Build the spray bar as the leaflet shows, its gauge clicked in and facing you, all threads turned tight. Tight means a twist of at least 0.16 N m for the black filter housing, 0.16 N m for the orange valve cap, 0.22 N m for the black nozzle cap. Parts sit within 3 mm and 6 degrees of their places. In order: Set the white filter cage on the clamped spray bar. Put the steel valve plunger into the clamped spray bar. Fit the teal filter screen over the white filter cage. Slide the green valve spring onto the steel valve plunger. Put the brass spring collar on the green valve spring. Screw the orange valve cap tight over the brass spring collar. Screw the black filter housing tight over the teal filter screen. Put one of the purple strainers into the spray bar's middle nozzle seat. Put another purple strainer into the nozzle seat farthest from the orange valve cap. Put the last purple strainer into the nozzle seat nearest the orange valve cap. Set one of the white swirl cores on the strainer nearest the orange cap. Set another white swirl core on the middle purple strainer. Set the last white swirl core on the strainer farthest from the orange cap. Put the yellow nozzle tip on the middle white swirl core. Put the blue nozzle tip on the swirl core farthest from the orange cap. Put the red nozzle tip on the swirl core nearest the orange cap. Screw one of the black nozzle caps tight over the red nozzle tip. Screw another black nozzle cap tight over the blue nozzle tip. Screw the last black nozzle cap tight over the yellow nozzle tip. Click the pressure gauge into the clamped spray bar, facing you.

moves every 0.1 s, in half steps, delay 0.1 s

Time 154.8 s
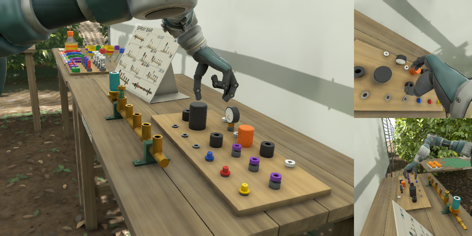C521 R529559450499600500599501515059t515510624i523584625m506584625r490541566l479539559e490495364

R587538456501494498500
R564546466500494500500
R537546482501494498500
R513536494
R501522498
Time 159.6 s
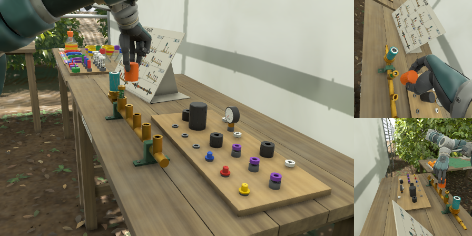C521 R460546484500600500515500599034t516521624i524569625m506570625r490543556l478542551e490484384

R474520512501478503500
R489516502
R496508500500498500500
hold
R497500501
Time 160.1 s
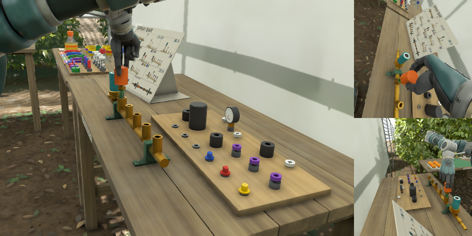C521 R457549485500600500505500600034t516521624i524569625m506570625r490543556l478542551e491487386

hold
hold
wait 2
R497502501
R497506503
R497508503
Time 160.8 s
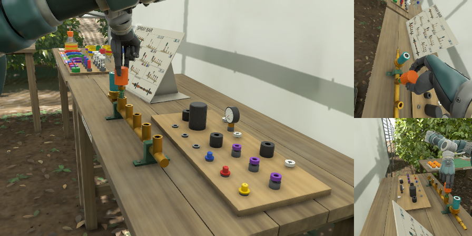C521 R457550485500600500505500600034t516521624i524569625m506570625r490543556l478542551e491488386

R497510501
R497510501
R496512500
R496512500
R497512501
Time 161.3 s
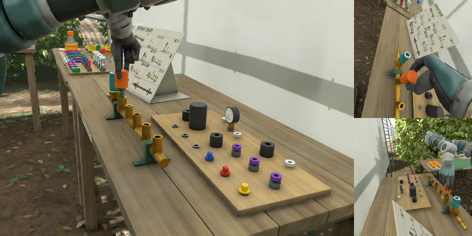C521 R457552485500600500505500600034t516521624i524569625m506570625r490543556l478542551e491489387

R497510501
R497510501
R496510499
R498510499
R497510501t500515497
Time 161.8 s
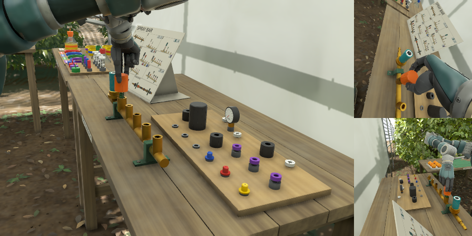C521 R457555485500600500505500600034t516521624i524569625m506570625r490543556l478542551e492491387

R497512501
R496512500
R496510500
R497510501
R497510501e499500502
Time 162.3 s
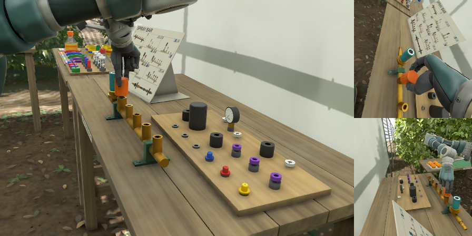C521 R457558485500600500505500600034t515521624i524569625m506570625r490543556l478542551e492492388

R497512501
R496510500
R496512500
R497510501
R497508501
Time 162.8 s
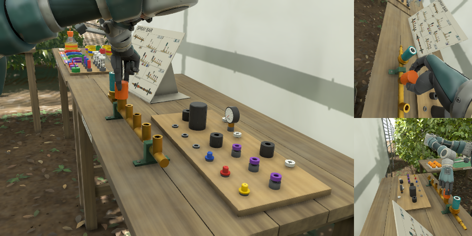C521 R457561485500600500505500600034t515521624i524569625m506570625r490543556l478542551e492493389

hold
hold
R498506499498538499500e502512518
R498504499498578499500
R497504501501602498500t502514497i498493499m500491497
